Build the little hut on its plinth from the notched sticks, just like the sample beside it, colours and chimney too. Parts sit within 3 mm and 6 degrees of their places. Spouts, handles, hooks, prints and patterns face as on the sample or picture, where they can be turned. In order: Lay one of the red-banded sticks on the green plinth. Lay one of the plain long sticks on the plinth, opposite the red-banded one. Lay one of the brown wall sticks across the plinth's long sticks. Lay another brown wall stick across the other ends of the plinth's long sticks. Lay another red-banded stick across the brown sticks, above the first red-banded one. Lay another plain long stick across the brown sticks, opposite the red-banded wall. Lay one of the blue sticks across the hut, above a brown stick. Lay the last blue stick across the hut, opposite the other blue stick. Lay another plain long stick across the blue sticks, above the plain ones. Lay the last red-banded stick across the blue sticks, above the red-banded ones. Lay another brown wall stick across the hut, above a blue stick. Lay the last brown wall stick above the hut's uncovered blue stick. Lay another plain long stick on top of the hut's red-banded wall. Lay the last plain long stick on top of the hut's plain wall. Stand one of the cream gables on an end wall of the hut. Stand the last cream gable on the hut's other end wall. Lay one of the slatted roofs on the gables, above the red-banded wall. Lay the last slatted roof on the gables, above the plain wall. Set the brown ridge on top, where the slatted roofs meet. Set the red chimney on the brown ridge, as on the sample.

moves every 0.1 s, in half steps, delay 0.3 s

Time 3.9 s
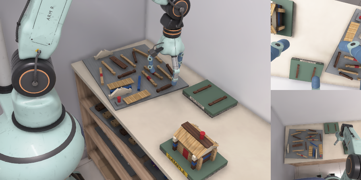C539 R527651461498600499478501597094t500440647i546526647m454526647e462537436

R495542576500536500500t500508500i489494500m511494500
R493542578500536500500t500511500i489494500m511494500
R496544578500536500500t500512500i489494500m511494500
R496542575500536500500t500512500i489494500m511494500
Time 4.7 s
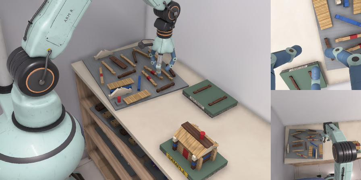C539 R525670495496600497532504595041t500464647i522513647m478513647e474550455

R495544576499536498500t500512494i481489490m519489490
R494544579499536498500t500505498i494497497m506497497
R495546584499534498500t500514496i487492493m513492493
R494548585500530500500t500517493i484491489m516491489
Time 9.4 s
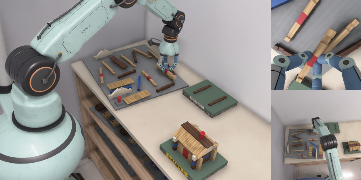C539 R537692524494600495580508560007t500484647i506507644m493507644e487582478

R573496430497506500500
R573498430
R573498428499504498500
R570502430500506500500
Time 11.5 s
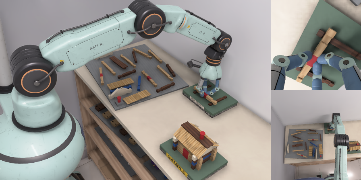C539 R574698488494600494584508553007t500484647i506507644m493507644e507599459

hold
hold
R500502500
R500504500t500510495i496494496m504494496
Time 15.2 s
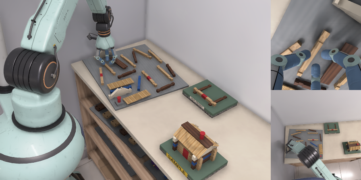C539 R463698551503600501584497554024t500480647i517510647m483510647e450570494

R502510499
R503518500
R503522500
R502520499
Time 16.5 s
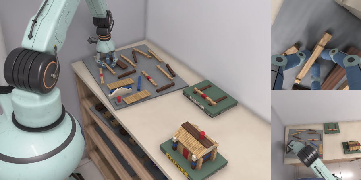C539 R464703551503600502584496554022t500481647i517510647m483509647e451573496

Rt500510495i490493494m509493494
R500500500t500513494i487491492m511492492
R500494500i490492494m508492494
R502476499i493493495m507493495
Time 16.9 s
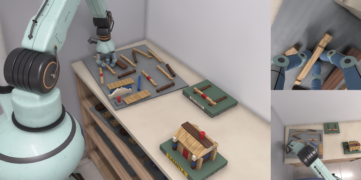C539 R464704551503600501584497554015t500483647i513508647m489508647e451573496

R509460496t500512495
R540452483
R570456470
R590470460
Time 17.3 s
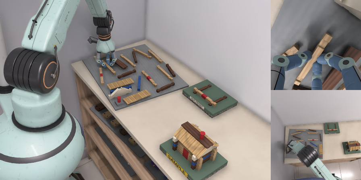C539 R464702551503600501584497554007t500484646i506507644m493507644e451572496

R593486458
R594496459
R596498458
R598498457
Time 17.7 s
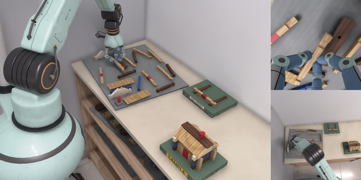C539 R477693545503600502584497554007t500484647i506507644m494507644e457566489

R594498459
R596500458500500497500
R598500457
R593500458
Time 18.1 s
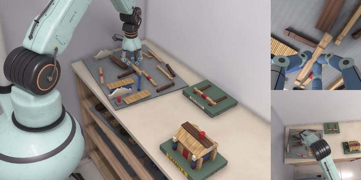C539 R498692536502600502584497554007t500484647i506507644m494507644e467566483

R595500456
R595498456
R593498458
R594498459
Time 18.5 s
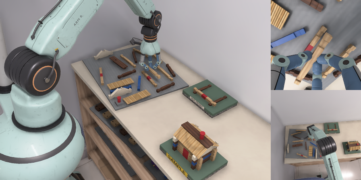C539 R519692527503600502584496554007t500484647i506507644m494507644e477569478

R594500459
R596500458
R595500456
R595498456
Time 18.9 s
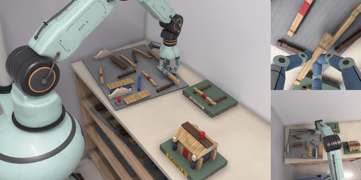C539 R540692519503600502584496554007t500484647i506507644m494507644e487575472

R593500458
R596502458
R594506459
R582512463
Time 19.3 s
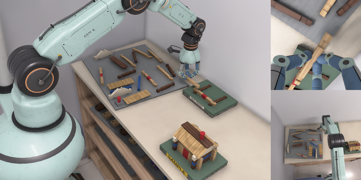C539 R560691510503600502584496554007t500484647i506507644m494507644e497584467

R567518470
R544522482
R521520492
R508512497
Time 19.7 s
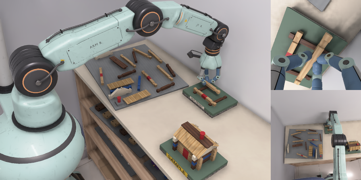C539 R580693501503600502584497554007t500484647i506507644m494507644e506601462

hold
R501500502502500499500
hold
hold
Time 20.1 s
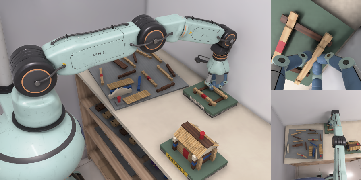C539 R587697499503600502584496554007t500484647i506507644m494507644e509613460

hold
R500502500499502498500
R503506500
R501510502
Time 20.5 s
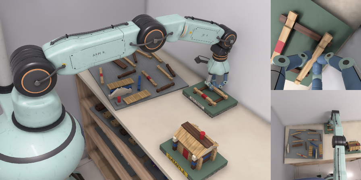C539 R587697499504600503584496554007t500484647i506507644m494507644e509612460

R500512500
R500506500
R500506500
hold
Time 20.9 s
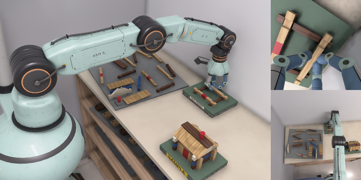C539 R587699499504600502585495553007t500484647i506507644m494507644e509613461

hold
hold
R500502500t500510495i495494496m505494496
Rt500505497i501497499m499497499
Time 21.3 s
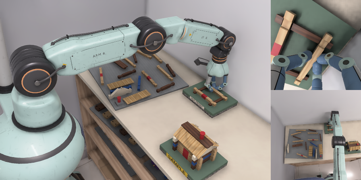C539 R587700499504600502585495553007t500484647i506507644m494507644e509614461

Rt500499499i508501502m492501502
R502498499t500497500i511503503m490503503
R501480502t500497500i511503503m489503503
R496462505t500498500i509503502m491503502
R475452526501504502500i503501501m497501501
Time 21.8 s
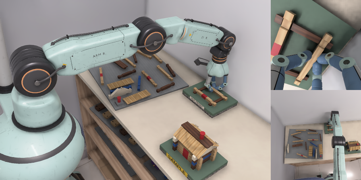C539 R587700499504600502584495553010t500483647i508507644m492507644e509614461

R453458550501508504500i500500499
R439474566501510504500i498499500m502499500
R432490573502514506500
R432502573502516509500
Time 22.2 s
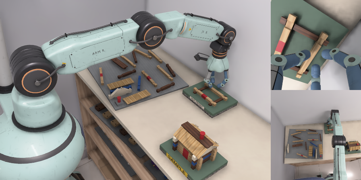C539 R585693501504600503585495552026t500480647i519511647m481511647e508608462

R432506573503514510500
R432508573504514509500
R432508573503516508500
R434512575502516509500
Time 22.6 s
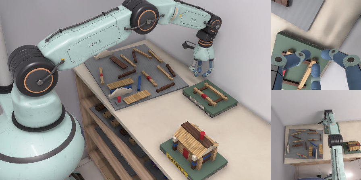C539 R571690516500600503590499544024t500480647i517510647m483510647e502600469

R434516572502514509500
R444520562502512506500
R453524550501508504500
R470526533
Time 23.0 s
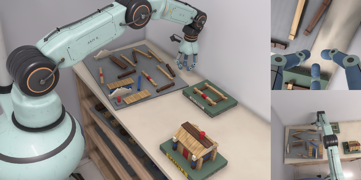C539 R556692532494600505594504533023t500480647i517509647m483510647e496600477

R485522516501502502500
R495514504
R500504500
hold
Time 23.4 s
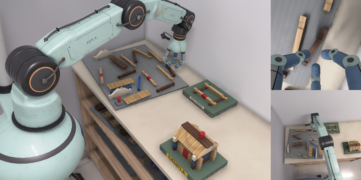C539 R545697543491599506596507527023t500480647i517509647m483510647e492604483

hold
R500508500500498500500
R500518500
R500524500
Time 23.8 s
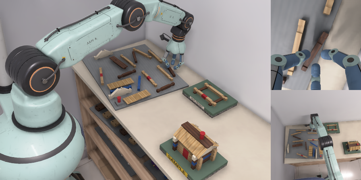C539 R544698543491599506596507527023t500480647i517509647m483510647e492605483

R502522499
hold
R501504502
hold
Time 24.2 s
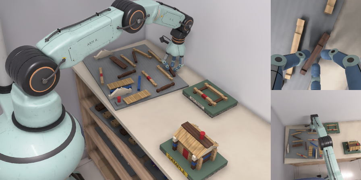C539 R544702543491599506596507527023t500480647i517509647m483510647e492607483

hold
R500502500t500505500i495497500m505497500
R500504500
R500504500t500505500i495497499m505497499
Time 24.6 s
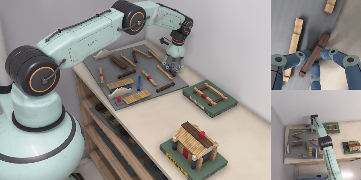C539 R545703544491599506596507527023t500480647i517509647m483510647e493609484

R500504500t500502499
Rt500506497i493496496m507496496
Rt500510494i489493493m511493493
R500500500t500512494i489492493m511492493
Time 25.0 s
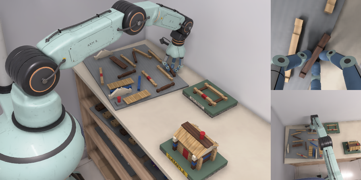C539 R545704544491599506596507527016t500482647i513508647m487508647e493609484

R500494500t500512494m507492495
R500476497i496492497m503492497
R506458491501502502500t500511495i493493495m507493495
R522452466500512500500
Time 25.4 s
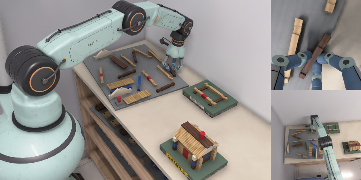C539 R545704544491599506596507527007t500483646i507507644m493507644e493609484

R538456441499522498500
R542468436499530498500
R538484441498534501500
R536494445498536501500
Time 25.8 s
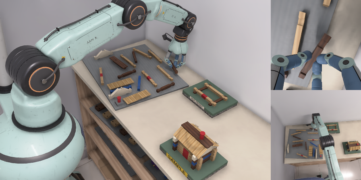C539 R548696539491599507597507521007t500483646i506507644m494507644e493602481

R535496446499534498500
R536496445499536498500
R536496445500536500500
R535496446500536500500
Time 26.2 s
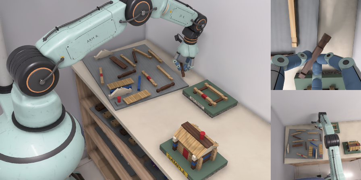C539 R557692526493599508600507496007t500483646i506506644m494506644e497595474

R535498444498536501500
R536498445500536500500
R536498445500536500500
R536496445500536500500
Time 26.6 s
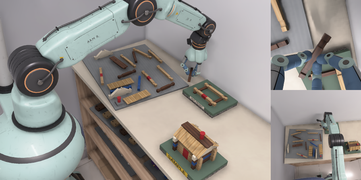C539 R565691514496599509595507469007t500483646i506506644m494506644e500592467

R535498446500536500500
R536498445500538500500
R536498445500536500500
R537500442502536499500
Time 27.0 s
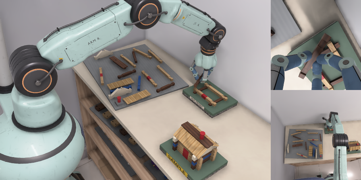C539 R573691502498599510583507445007t500483646i506506644m494506644e504592461

R537504442502536499500
R538510441503528500500
R538516444501520502500
R527520460500514500500
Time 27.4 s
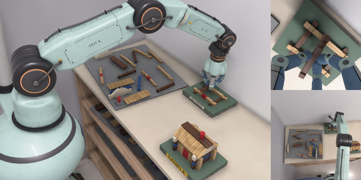C539 R581691490501599511565508424007t500483646i506506644m494506643e507592455

R513520480
R504512492
hold
hold
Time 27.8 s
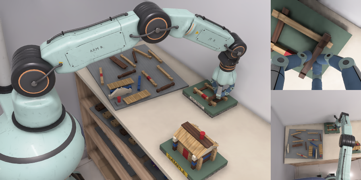C539 R588694481502599512553509416007t500483646i506506644m494506643e511597449

hold
R501500502
R503504500501500502500
R502506499
R502508499
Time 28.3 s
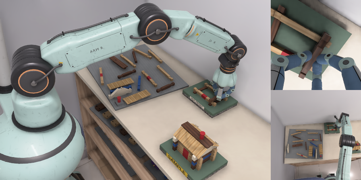C539 R588695480502599512553509416007t500483646i506506644m494506643e511598448

R500510500
R498510501
hold
R500502500
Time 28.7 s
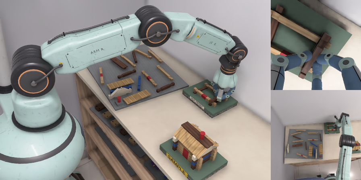C539 R589697480501599512553510416007t500483646i506506644m494506643e512600448

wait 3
R500502500t500510495i495494496m505494496
R500504500t500505498i501498500m499498500
Rt500499500i508502502m492502502
R502498499t500497500i511503503m489503503
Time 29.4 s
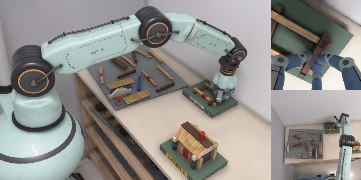C539 R588698480501599512553509416007t500483646i506506644m494506643e512600448

R502480499t500497500i512503503m489503503
R494462502i509502502m492503502
R468454517i503501501m497501501
R440458533m500501500
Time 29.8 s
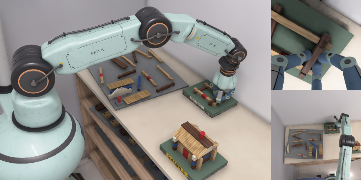C539 R589698480501599512553510416015t500481647i511508645m488508645e512601448

R422472543500498500500i498500500m501500500
R415492546t500501500
R414506545498498501500m501499500
R414508545498498501500
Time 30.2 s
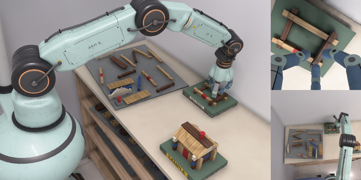C539 R582689483502599512553509416026t500480646i519510647m482510647e507589450

R413510548498496501500
R413510548
R413514548500498500500
R416518545500498500500
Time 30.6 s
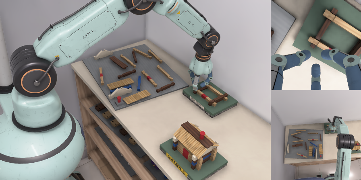C539 R563689493502599512555509417023t500481646i517510647m483510647e499576455

R424522539500498500500
R438526534500498500500
R463526520
R483522508
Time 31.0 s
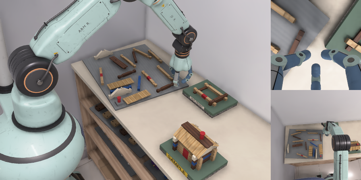C539 R544692502502599511556508418023t500481646i517510647m483510647e491569462

R494512502
hold
hold
hold
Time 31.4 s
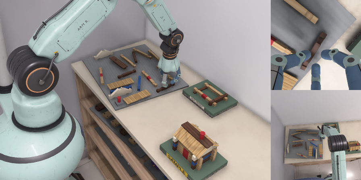C539 R535698507502599511557508418023t500481646i517510647m483510647e488570466

R500510500
R500522500497498500500
R500526500
R500522500
R500512500
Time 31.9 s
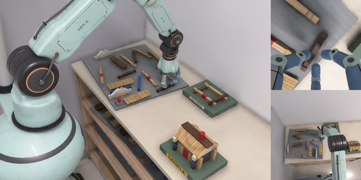C539 R535699507502599511557508418023t500481646i517510647m483510647e488570466

hold
hold
R499502498t500505500i495497500m505497500
R499504498
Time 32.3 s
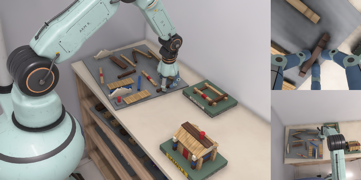C539 R535703507502600510558507419023t500481646i517510647m483510647e490573468

R500504500t500505500i495497500m505497500
Rt500501499i498499499m502499499
R500502500t500506497i494496496m505496496
Rt500510495i490493494m510493494
